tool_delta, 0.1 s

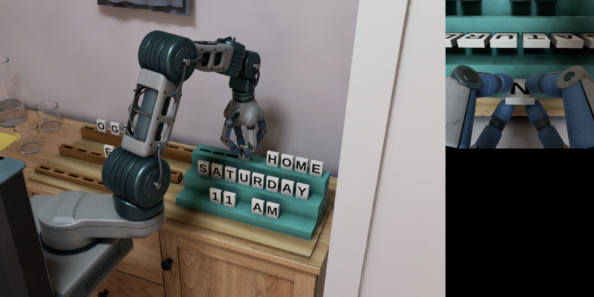R 54 748 1270, 3 100 6, -36 -5 93, 28, tips 0 -24 157, 23 0 157, 0 23 157, -23 0 157. Base. Camera 917, -1 51 86, 100 1 0

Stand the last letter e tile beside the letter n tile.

R500500500500500500505t500498501i503500501m500503501r497500500 B500500500
